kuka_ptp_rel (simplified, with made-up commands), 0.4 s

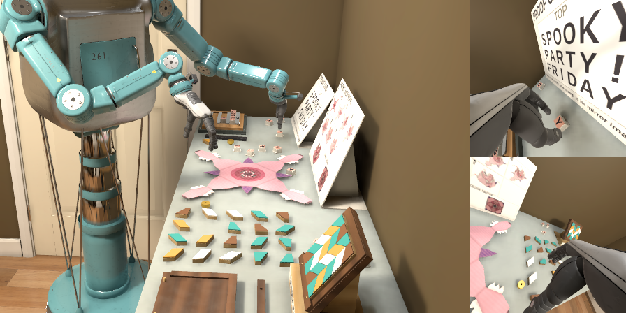R joints 46 -3 -58 91 3 -97 58, 479 51 197, 0 0 -100, 100 0 0, 96, tips 15 -12 123, 21 106 124, 4 106 125. L joints 3 45 10 73 9 -96 108, 267 659 55, 0 0 -100, 61 -79 0, 20, tips 15 -22 124, 15 -71 125, 7 -43 74. Torso joints 408. Base. Camera 1551 -892 733, -65 66 -38, 70 71 3

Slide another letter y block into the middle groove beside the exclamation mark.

R: PTP_REL {A1 0.04, A2 -0.04, A3 0.02, A4 -0.16, A5 0.03, A6 0.09, A7 -0.03}
L: PTP_REL {A1 1.17, A2 -0.48, A3 -0.89, A4 -2.07, A5 -0.54, A6 1.54, A7 -0.20}
